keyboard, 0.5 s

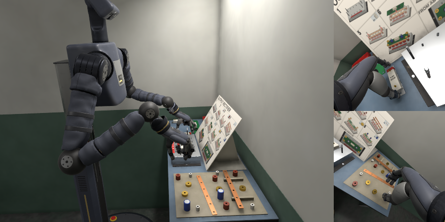R 31 445 759, 0 100 0, 100 0 7, 33, tips 15 23 125, 24 71 125, 6 70 125, -10 40 66, -21 39 59. L 95 586 1313, 0 100 0, -100 0 -2, 87, tips 15 4 124, 24 -96 127, 6 -99 125, -10 -41 66, -22 -39 60. Base. Camera 1475, -1 32 95, 100 4 0

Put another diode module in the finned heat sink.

L> f12 x8 thumb 0 -4 0 index 0 -5 0 middle 0 8 0
